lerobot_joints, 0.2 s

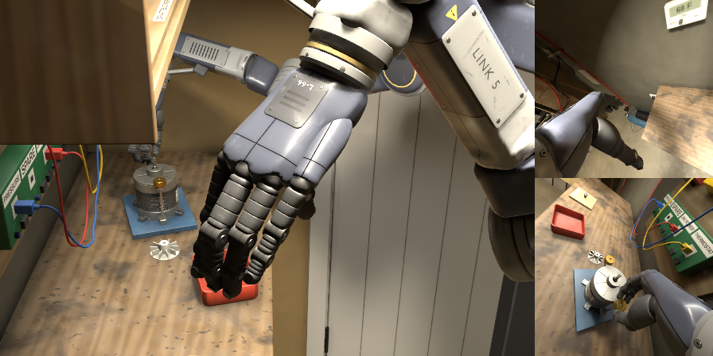R joints 70 68 -33 35 68 -98 -86, 433 -611 976, -1 0 -100, 77 64 0, 18, tips 17 28 124, 24 62 125, 5 62 125, -10 43 56, -22 41 51. L joints 23 104 -28 51 33 -109 27, 627 278 1352, 4 -8 -100, -93 -36 -1, 96, tips 15 12 123, 21 -106 124, 4 -106 125, -13 -107 122, -28 -104 102. Torso joints 631. Base. Camera 850 722 1678, -40 -78 -48, -89 46 0
{"right_j1.pos": 70.1, "right_j2.pos": 68.2, "right_j3.pos": -33.0, "right_j4.pos": 35.1, "right_j5.pos": 67.9, "right_j6.pos": -97.7, "right_j7.pos": -86.2, "right_grip.pos": 19, "right_thumb_x.pos": 17.1, "right_thumb_y.pos": 28.4, "right_thumb_z.pos": 124.5, "right_index_x.pos": 24.2, "right_index_y.pos": 62.0, "right_index_z.pos": 125.0, "right_middle_x.pos": 5.4, "right_middle_y.pos": 61.8, "right_middle_z.pos": 124.8, "right_ring_x.pos": -10.1, "right_ring_y.pos": 42.5, "right_ring_z.pos": 55.8, "right_little_x.pos": -22.0, "right_little_y.pos": 41.5, "right_little_z.pos": 51.1, "left_j1.pos": 22.5, "left_j2.pos": 103.9, "left_j3.pos": -28.5, "left_j4.pos": 50.5, "left_j5.pos": 33.0, "left_j6.pos": -109.4, "left_j7.pos": 27.3, "left_grip.pos": 100, "left_thumb_x.pos": 15.1, "left_thumb_y.pos": 12.0, "left_thumb_z.pos": 123.1, "left_index_x.pos": 21.1, "left_index_y.pos": -105.6, "left_index_z.pos": 124.2, "left_middle_x.pos": 4.0, "left_middle_y.pos": -106.2, "left_middle_z.pos": 125.3, "left_ring_x.pos": -12.5, "left_ring_y.pos": -106.9, "left_ring_z.pos": 121.5, "left_little_x.pos": -28.1, "left_little_y.pos": -104.4, "left_little_z.pos": 102.2, "t1.pos": 631.4, "forward.pos": 0.0, "left.pos": 0.0, "turn_left.pos": 0.0}

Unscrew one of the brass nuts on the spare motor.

{"right_j1.pos": 74.3, "right_j2.pos": 62.3, "right_j3.pos": -34.0, "right_j4.pos": 47.7, "right_j5.pos": 66.1, "right_j6.pos": -92.0, "right_j7.pos": -70.1, "right_grip.pos": 25, "right_thumb_x.pos": 16.0, "right_thumb_y.pos": 25.5, "right_thumb_z.pos": 124.0, "right_index_x.pos": 24.2, "right_index_y.pos": 65.9, "right_index_z.pos": 125.0, "right_middle_x.pos": 5.4, "right_middle_y.pos": 66.3, "right_middle_z.pos": 124.7, "right_ring_x.pos": -10.6, "right_ring_y.pos": 42.1, "right_ring_z.pos": 56.2, "right_little_x.pos": -21.6, "right_little_y.pos": 41.5, "right_little_z.pos": 51.4, "left_j1.pos": 22.7, "left_j2.pos": 103.7, "left_j3.pos": -28.4, "left_j4.pos": 51.0, "left_j5.pos": 33.1, "left_j6.pos": -109.6, "left_j7.pos": 27.4, "left_grip.pos": 100, "left_thumb_x.pos": 15.1, "left_thumb_y.pos": 12.0, "left_thumb_z.pos": 123.1, "left_index_x.pos": 21.1, "left_index_y.pos": -105.6, "left_index_z.pos": 124.2, "left_middle_x.pos": 4.0, "left_middle_y.pos": -106.2, "left_middle_z.pos": 125.3, "left_ring_x.pos": -12.5, "left_ring_y.pos": -106.9, "left_ring_z.pos": 121.5, "left_little_x.pos": -28.1, "left_little_y.pos": -104.4, "left_little_z.pos": 102.2, "t1.pos": 632.7, "forward.pos": 0.0, "left.pos": -0.1, "turn_left.pos": 0.0}
